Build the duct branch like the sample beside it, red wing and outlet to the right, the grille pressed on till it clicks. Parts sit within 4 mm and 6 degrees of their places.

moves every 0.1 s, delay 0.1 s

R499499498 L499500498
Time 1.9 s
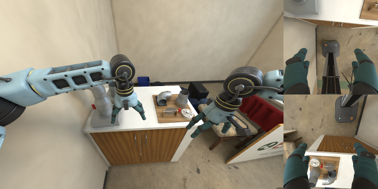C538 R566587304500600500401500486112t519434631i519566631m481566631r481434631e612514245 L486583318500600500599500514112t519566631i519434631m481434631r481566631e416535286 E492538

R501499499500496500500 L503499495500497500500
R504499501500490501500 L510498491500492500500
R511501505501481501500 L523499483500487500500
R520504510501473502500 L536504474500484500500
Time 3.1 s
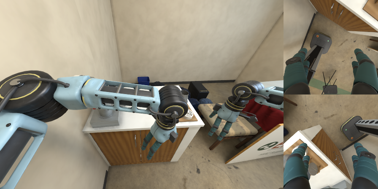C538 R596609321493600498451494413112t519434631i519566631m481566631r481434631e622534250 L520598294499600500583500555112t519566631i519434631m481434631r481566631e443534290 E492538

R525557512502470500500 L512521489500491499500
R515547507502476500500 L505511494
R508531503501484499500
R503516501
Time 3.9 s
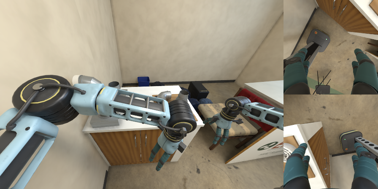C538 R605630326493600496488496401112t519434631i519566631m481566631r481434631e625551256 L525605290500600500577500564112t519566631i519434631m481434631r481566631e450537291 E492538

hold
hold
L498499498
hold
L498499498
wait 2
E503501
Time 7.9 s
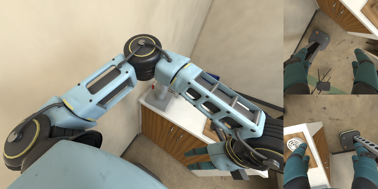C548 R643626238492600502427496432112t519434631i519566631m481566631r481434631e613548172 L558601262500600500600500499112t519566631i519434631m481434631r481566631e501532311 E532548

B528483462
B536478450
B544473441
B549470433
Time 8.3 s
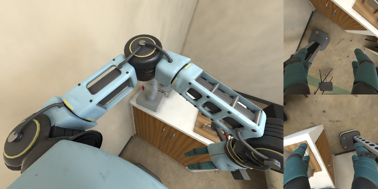C548 R644626238493600502427496432112t519434631i519566631m481566631r481434631e615548173 L559600262501600500600499499112t519566631i519434631m481434631r481566631e503532311 E532548

B552467428
B552466425
R497498497 B552466426
B550468429
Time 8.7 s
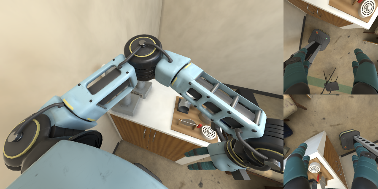C548 R643627237492600502427496432112t519434631i519566631m481566631r481434631e613548171 L559601262500600500600500499112t519566631i519434631m481434631r481566631e501532310 E532548

B547470435
B542474443
B535479452
B526485464
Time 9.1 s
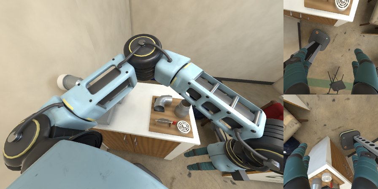C548 R643627238492600502427496432112t519434631i519566631m481566631r481434631e612547172 L558601262500600500600500499112t519566631i519434631m481434631r481566631e500532311 E532548

B516490477
B507496490
hold
hold
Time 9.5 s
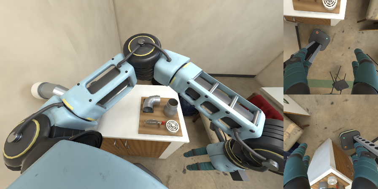C548 R642627237492600502427496432112t519434631i519566631m481566631r481434631e611546172 L557601262500600500600500499112t519566631i519434631m481434631r481566631e499532311 E532548

hold
hold
hold
hold
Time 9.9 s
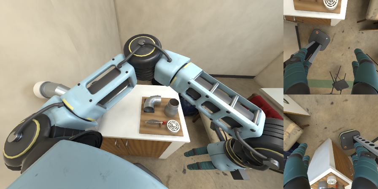C548 R643626238492600502427496432112t519434631i519566631m481566631r481434631e614548172 L559601262500600500600500499112t519566631i519434631m481434631r481566631e501532311 E532548

hold
hold
hold
hold
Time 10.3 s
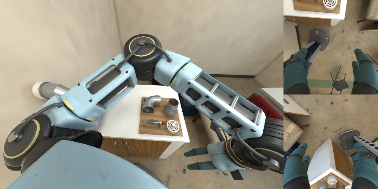C548 R643626238492600502427496432112t519434631i519566631m481566631r481434631e613547172 L558601262500600500600500499112t519566631i519434631m481434631r481566631e500532311 E532548

hold
hold
L497500502500494500500t500488500i500512500m500512500r500488500
L494500506500488500500
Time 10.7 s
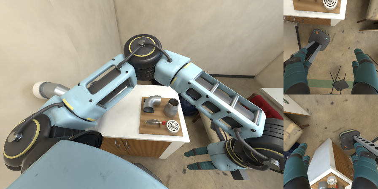C548 R643627238492600502427496432112t519434631i519566631m481566631r481434631e613548172 L558601262500600500600500499112t519566631i519434631m481434631r481566631e501532311 E532548

L488500515500479500500t500489500i500511500m500511500r500489500
L483501526500472500500t500489499i500510499m500510499r500489499
L475504541500467500500t500489500i500511500m500511500r500489500
L468506553500466500500t500489500i500511500m500511500r500489500
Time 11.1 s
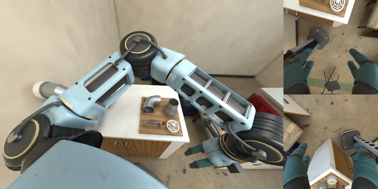C548 R643626238492600502427496432112t519434631i519566631m481566631r481434631e613547172 L555601268500600500597500525084t519549631i519449631m481449631r481551631e494531317 E532548

L463509560500467500500t500488500i500512500m500512500r500488500
L461512563500468500500t500488500i500511500m500511500r500489500
L461515562500470501500t500488500i500511500m500511500r500489500
L462518562500471501500t500488500i500512500m500512500r500488500
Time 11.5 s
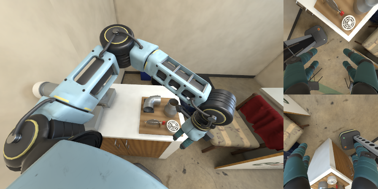C548 R643626238492600502427496432112t519434631i519566631m481566631r481434631e613547172 L545604286501600500582499557059t519536631i519461631m481461631r481539631e481530325 E532548

L463523561500471501500t500488500i500512500m500512500r500488500
L464528560501471501500t500495500i500512500m500512500r500488500
L465534557501470501500t500496500i500506500m500506500r500494500e463513509
L467540553501469501500i500502499m500502499r500498499
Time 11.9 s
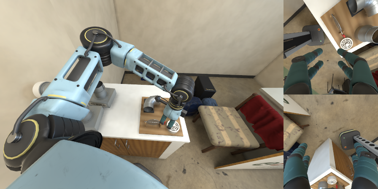C548 R643626238492600502427496432112t519434631i519566631m481566631r481434631e613547172 L533611307501600499557500582033t519523631i519474631m481474631r481526631e463534332 E532548

L472547544501469501500t500489497i500513496m500513496r500487496
L478551534501470500500t500499500i500502500m500502500r500498500
L486546521501475500500
L491537512501481500500
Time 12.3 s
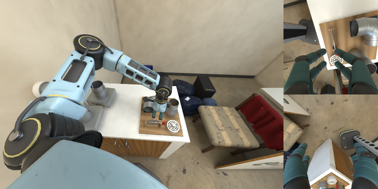C548 R643626238492600502427496432112t519434631i519566631m481566631r481434631e613547172 L523627323500600499524501597018t519517630i519483630m481483630r481517630e454540334 E532548

L496522505
L497510502
hold
L498500500
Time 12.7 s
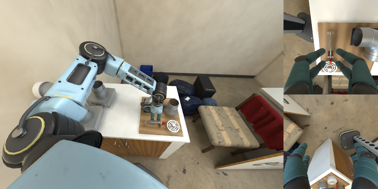C548 R643626237492600502427496432112t519434631i519566631m481566631r481434631e613547172 L521636326500600500507500600025t519521631i519479631m481479631r481521631e454545335 E532548

hold
L499502499t500499500i500501500m500501500r500499500
L498510499t500494498i500509497m500509497r500491497
L498521498t500497500i500503500m500503500r500497500
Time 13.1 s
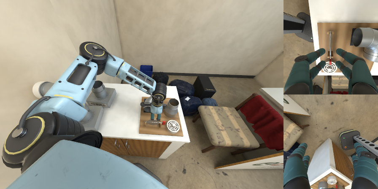C548 R643626238492600502427496432112t519434631i519566631m481566631r481434631e613547172 L521637327500600500507500600024t519520631i519479631m481479631r481520631e454545335 E532548

L498529499t500493497i500511496m500511496r500489496
L498532499t500500501i500500501m500500501r500500501
L498528500t500502501i500497501m500497501r500503501e509513500
L498523499i500495502m500495502e509510500
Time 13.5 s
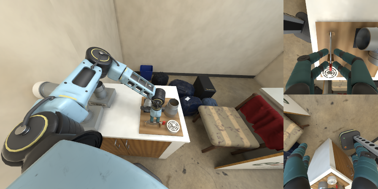C548 R643626238492600502427496432112t519434631i519566631m481566631r481434631e613547172 L521648326500600500507500600015t519516631i519485630m481485630r481515630e458551335 E532548

L498514499
hold
hold
Lt500495500i500505500m500505500r500496500
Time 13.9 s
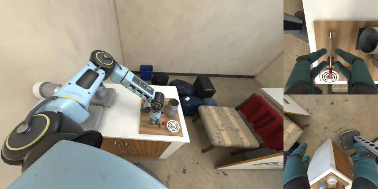C548 R643627238492600502427496432112t519434631i519566631m481566631r481434631e613547172 L521652326500600500507500600019t519518631i519482631m481482631r481518631e459552335 E532548

hold
L499500500t500495500r500496500
Lt500495500i500505500m500505500r500496500
Lt500495500i500505500m500505500r500496500
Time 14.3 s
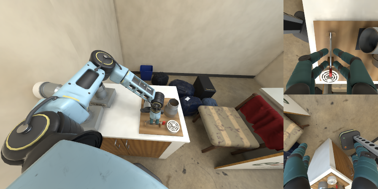C548 R643627238492600502427496432112t519434631i519566631m481566631r481434631e613547172 L521652326500600500507500600009t519513631i519487631m481487631r481514631e459552335 E532548

Lt500495500i500505500m500505500r500496500
Lt500495500i500505500m500505500r500496500
Lt500495500i500505500m500505500r500496500
Lt500500499i500500499r500496500
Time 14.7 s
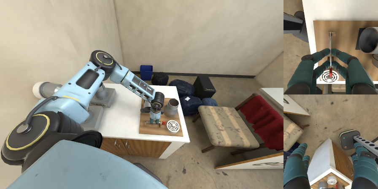C548 R643627238492600502427496432112t519434631i519566631m481566631r481434631e613547172 L521652326500600500507500600000t519507632i519492631m481492631r481509631e459552335 E532548

Lt500500499i500500499m500500499r500496500
Lt500493497i500509496m500508496r500494497
Lt500485494i500520490m500519490r500483491
Lt500479489i500530482m500529482r500474483
Lt500479488i500531480m500530480r500472481
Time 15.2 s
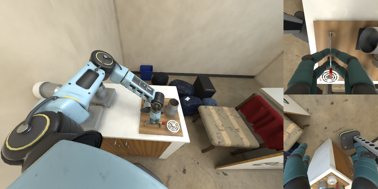C548 R643627238492600502427496432112t519434631i519566631m481566631r481434631e613547172 L521652326500600500507500600000t519506631i519493631m481493631r481507631e459552335 E532548

L499498499r500473482
L499490499i500530481
L498481499
L498472500
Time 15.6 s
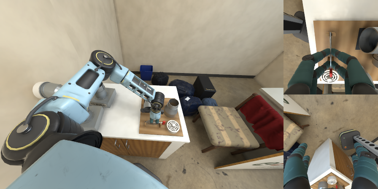C548 R643627238492600502427496432112t519434631i519566631m481566631r481434631e613547172 L521651326500600500507500600000t519505631i519494631m481494631r481506630e459552335 E532548

L498468500
L499469500
L498473499
L499482500
